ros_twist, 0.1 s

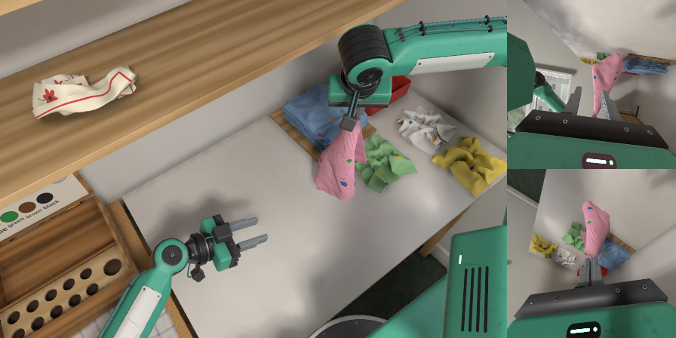R 488 -161 378, 16 -28 -95, 68 72 -10, 1. L 455 125 197, -10 -95 -31, 100 -10 0, 38. Base. Camera 134 279 938, 52 -26 -81, -53 -84 -7

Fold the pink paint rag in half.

right_twist: {linear: {x: 0.005, y: -0.008, z: 0.059}, angular: {x: -0.08, y: -0.04, z: 0.14}}
right_gripper: {position: 0.000}
left_twist: {linear: {x: 0.000, y: 0.000, z: 0.000}, angular: {x: 0.00, y: 0.00, z: 0.00}}
left_gripper: {position: 0.038}
cmd_vel: {linear: {x: 0.000, y: 0.000}, angular: {z: 0.00}}
